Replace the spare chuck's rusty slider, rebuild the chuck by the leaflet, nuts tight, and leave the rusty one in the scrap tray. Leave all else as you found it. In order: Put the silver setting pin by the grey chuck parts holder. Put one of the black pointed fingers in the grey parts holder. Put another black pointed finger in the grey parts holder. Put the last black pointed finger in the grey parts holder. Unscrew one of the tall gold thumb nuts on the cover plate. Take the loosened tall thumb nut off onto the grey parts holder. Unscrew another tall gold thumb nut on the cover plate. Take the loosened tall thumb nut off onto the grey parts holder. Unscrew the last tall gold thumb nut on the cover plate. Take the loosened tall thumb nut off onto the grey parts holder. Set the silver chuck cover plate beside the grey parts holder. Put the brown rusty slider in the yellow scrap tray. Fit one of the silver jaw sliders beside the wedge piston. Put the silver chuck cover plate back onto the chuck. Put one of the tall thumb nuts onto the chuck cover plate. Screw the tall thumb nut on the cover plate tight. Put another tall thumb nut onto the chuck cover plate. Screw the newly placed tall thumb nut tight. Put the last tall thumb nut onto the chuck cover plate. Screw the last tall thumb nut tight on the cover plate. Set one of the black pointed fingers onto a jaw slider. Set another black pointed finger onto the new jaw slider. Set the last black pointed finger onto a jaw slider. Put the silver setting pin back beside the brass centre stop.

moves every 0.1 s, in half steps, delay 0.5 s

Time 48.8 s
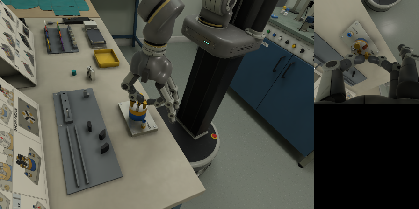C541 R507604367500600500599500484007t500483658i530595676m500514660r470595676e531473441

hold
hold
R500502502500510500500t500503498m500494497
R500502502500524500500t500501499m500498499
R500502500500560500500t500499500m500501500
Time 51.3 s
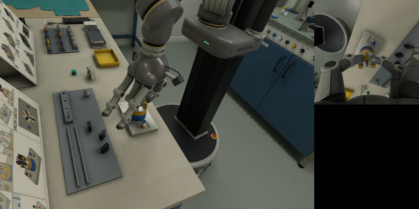C541 R507604367500600500425500433012t500481657i530623658m500517660r470623658e548471431

R502500500500606502500
R502500500500606500500
R500500500500606500500
R500500500500606500500
R502500502500606500500
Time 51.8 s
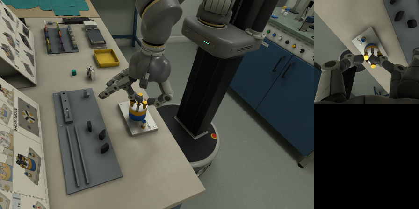C541 R507604368500600500405500531012t500481657i530624657m500517660r470625657e555472427

R502500500500606500500
R500502500502598500500e542522471
R500500500502560500500
R500500500500518502500
hold
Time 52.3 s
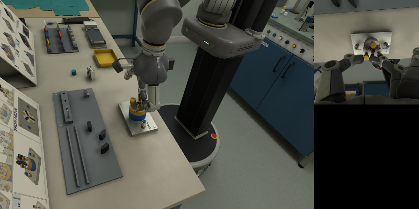C541 R507604368500600500479500598012t500481657i530624657m500517660r470625657e565475421

R500500500500498500500
hold
R500500500500498500500t500504500m500496500
R500500502500492500500t500505500m500495500
R500500502500478500500
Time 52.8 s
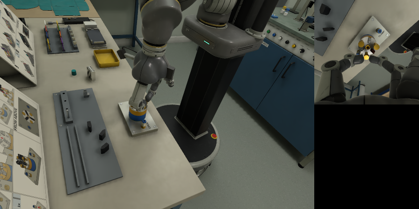C541 R507604368500600500546500589012t500481657i530624657m500517660r470625657e573479416

R500500500500442500500t500500499m500499500
R500502502500408500500t500501498i500498502m500496497r500497503
R500502502500394500500t500502498i500494505m500495497r500493506
R500500500500392500500t500503499i500493506r500493506
R500500500500394500500i500492506r500493506
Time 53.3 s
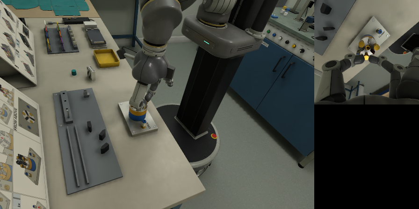C541 R507604368500600500543500590008t500483658i530624657m500514660r470625657e572479416

R500500500500394500500i500492506r500493505
R500500500500394500500i500492506
R500502500500394498500i500493505r500498502
R500502500500394498500r500496503
R500502500500394500500
